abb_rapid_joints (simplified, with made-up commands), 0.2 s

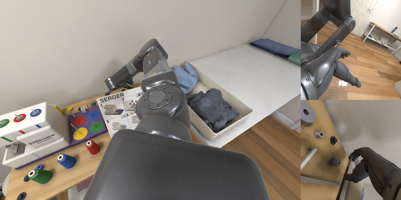R joints 70 76 -111 82 36 -79 73, 278 -691 835, -60 -40 -70, 55 -83 0, 52, tips 15 13 124, 24 80 125, 6 80 125, -10 41 66, -21 39 60. L joints 1 21 -46 31 59 -90 -104, -83 334 552, -77 44 -47, 51 86 -3, 96, tips 15 12 123, 21 -106 124, 4 -106 125, -13 -107 122, -28 -104 102. Torso joints 343. Base. Head -77 49. Camera 11 -78 1432, 14 -64 -75, -98 -22 1
T_ROB_R: MoveAbsJ [69.8,76.0,-111.0,81.6,36.4,-78.9,73.1], v10, fine, tool0;
T_ROB_R: g_MoveTo 51.8;
T_ROB_R: Set_thumb [15.2,13.3,124.2];
T_ROB_R: Set_index [23.8,79.8,125.4];
T_ROB_R: Set_middle [6.5,80.4,125.4];
T_ROB_R: Set_ring [-9.9,40.7,66.4];
T_ROB_R: Set_little [-21.4,38.9,59.7];
T_ROB_L: MoveAbsJ [1.0,21.4,-46.1,30.9,59.5,-89.8,-103.6], v10, fine, tool0;
T_ROB_L: g_MoveTo 96.0;
T_ROB_L: Set_thumb [15.0,12.0,123.1];
T_ROB_L: Set_index [21.1,-105.7,124.2];
T_ROB_L: Set_middle [4.0,-106.2,125.3];
T_ROB_L: Set_ring [-12.6,-106.9,121.5];
T_ROB_L: Set_little [-28.2,-104.4,102.2];
Set_torso [343.3];
Set_base [0.0,0.0,0.0];
Set_head [-77.3,48.7];

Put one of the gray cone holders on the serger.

T_ROB_R: MoveAbsJ [70.8,77.1,-110.3,83.1,36.3,-80.2,71.9], v60, fine, tool0;
T_ROB_R: g_MoveTo 51.3;
T_ROB_R: Set_thumb [15.3,13.3,124.2];
T_ROB_R: Set_index [23.8,80.0,125.4];
T_ROB_R: Set_middle [6.4,79.7,125.6];
T_ROB_R: Set_ring [-9.9,40.7,66.5];
T_ROB_R: Set_little [-21.2,38.9,59.8];
Set_head [-77.1,48.7];
